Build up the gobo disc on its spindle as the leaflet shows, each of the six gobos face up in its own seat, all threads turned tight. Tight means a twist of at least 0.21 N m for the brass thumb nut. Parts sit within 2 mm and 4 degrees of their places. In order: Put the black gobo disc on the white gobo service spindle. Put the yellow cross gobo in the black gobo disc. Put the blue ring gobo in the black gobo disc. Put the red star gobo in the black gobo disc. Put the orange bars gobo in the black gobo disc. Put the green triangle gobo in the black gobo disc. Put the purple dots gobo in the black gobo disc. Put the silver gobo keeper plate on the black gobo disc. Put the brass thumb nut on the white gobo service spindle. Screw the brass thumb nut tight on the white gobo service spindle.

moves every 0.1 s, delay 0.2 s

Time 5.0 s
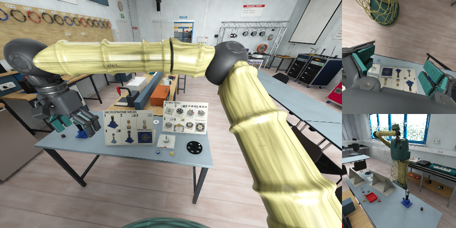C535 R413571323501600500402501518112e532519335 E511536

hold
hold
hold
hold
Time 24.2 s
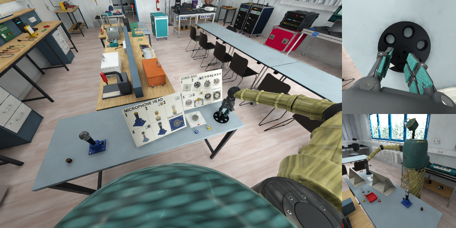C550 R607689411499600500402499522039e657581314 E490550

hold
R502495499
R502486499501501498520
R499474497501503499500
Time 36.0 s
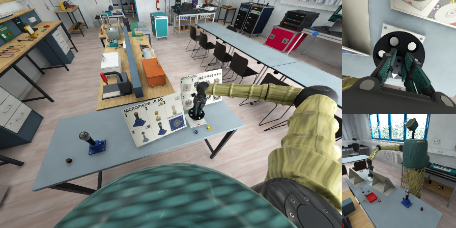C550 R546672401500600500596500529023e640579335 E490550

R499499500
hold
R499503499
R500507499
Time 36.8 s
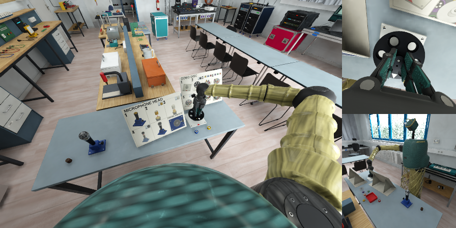C550 R546676401500600499596501528022e639580335 E490550

R499508500
R500507499
R500506499
R500505500
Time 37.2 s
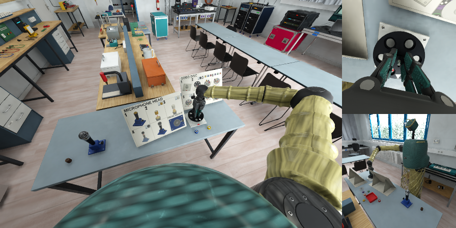C550 R546679401500600500596500528022e639582336 E490550

R499505500
R499506499
R500506500
hold
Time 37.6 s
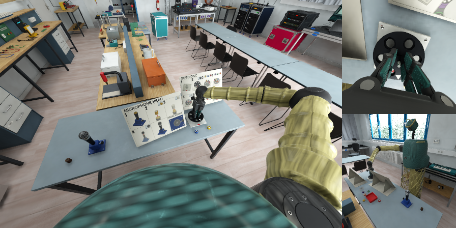C550 R545680401500600500596500528022e638582337 E490550

R500506499501500500500
hold
hold
R500501500
R500496499
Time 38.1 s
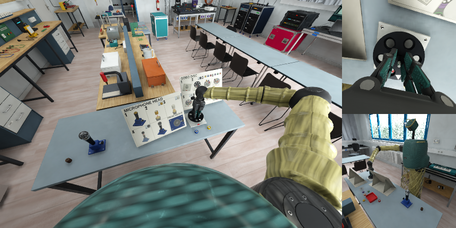C550 R545680401500600500596500528022e638582337 E490550

R500490499
R500485499
R500484499
R500485499
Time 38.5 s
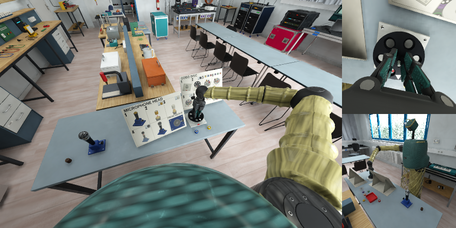C550 R545678401500600500596500528022e639580335 E490550

R500486499
R500486499
R500485500
R500485499e502497498
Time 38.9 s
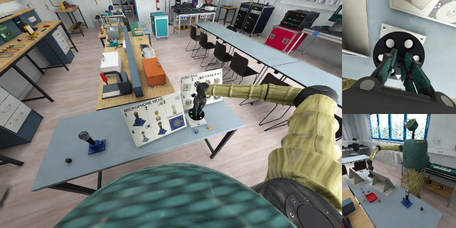C550 R546672401500600500596500528022e640578334 E490550

R500487499e502498498
R499489500e501498499
R498493500
R498497500
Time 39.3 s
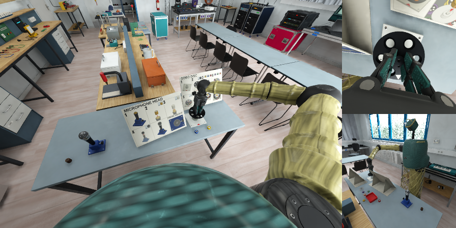C550 R546666401500600500596500528022e641577334 E490550

hold
hold
hold
hold
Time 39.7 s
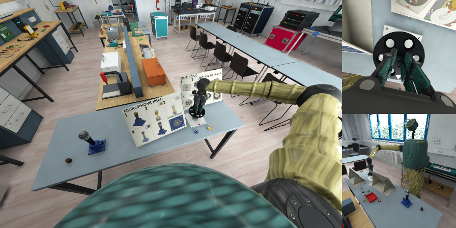C550 R546666401500600500596500528022e641577334 E490550

R500499499
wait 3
R498498492
R497496484
R495494474500499500500
R492493465
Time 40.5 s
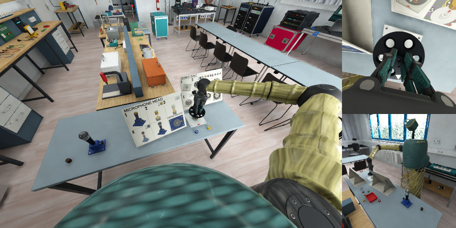C550 R545665398500600500596500528022e642576332 E490550

R487495460
R483497460e503503496
R481499464
R481501470499501500500
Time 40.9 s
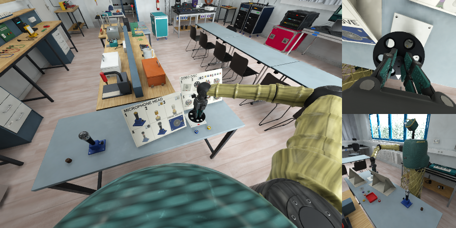C550 R540664382500600501596500529022e645576330 E490550

R485501478
R489500486
R494499493
hold
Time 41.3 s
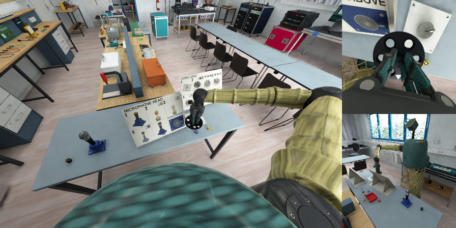C550 R534664372500600500596500528022e644577331 E490550

hold
R499499500
hold
hold
hold
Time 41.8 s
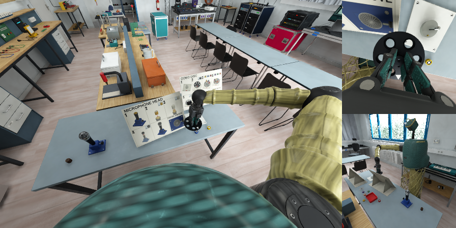C550 R534664371500600500596500528022e643577331 E490550

R503499508
R506499518
R510499527500501500500
R513500534
R515500537501502500500e499501501
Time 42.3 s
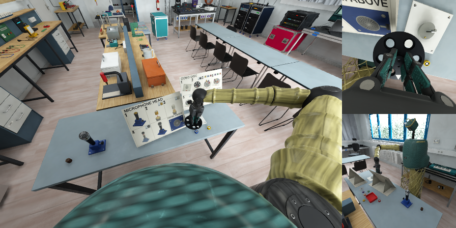C550 R535664376500600500596500528022e643577332 E490550

R515500536501502500500e498502502
R512500530e497501503
R509501525500501500500e496502504
R507502520
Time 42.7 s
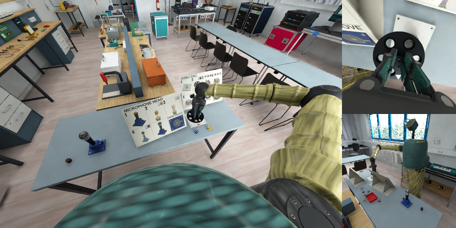C550 R542664392500600500597500526022e642576333 E490550

R506504515
R504505510
R502506505
R500503502
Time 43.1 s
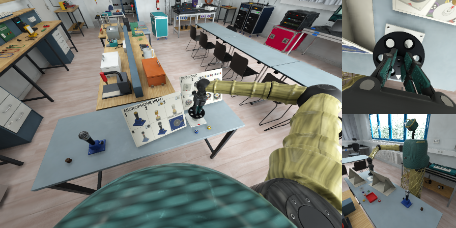C550 R545666400500600499597501525022e641577334 E490550

R499500500
hold
hold
hold
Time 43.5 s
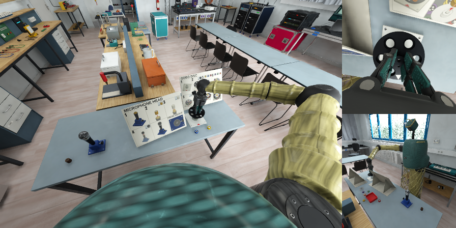C550 R545667401500600500597500525022e640577334 E490550

R499501500
R499504500
R499505500
R499504500
R500504499
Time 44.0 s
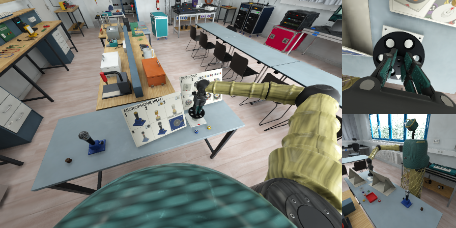C550 R545669401500600500597500525022e640578335 E490550

R501504499
R499502500
hold
hold
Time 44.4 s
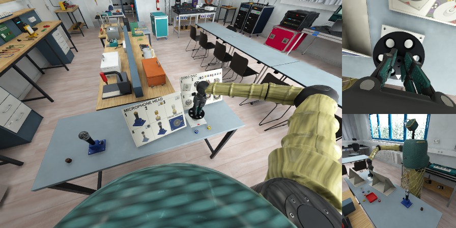C550 R545671401500600500597500525022e640579335 E490550

R499503499
R499507499
R499509500
R499509500
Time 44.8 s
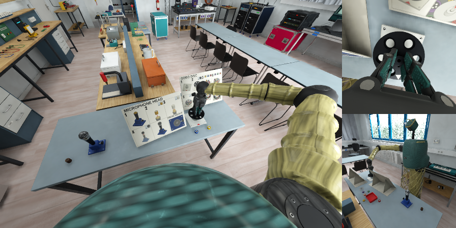C550 R545673401500600500597500525022e640579335 E490550

R499509500
R499509500
R499509500
R499508500
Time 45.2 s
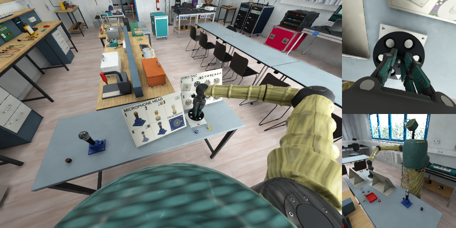C550 R545677401500600500597500525022e639581336 E490550

R499506500
R499505500
R499505500
R499506500
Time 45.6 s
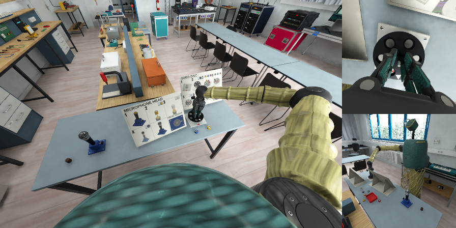C550 R545680401500600500597500525022e638582336 E490550

hold
hold
R499501500
R499496500501500500500
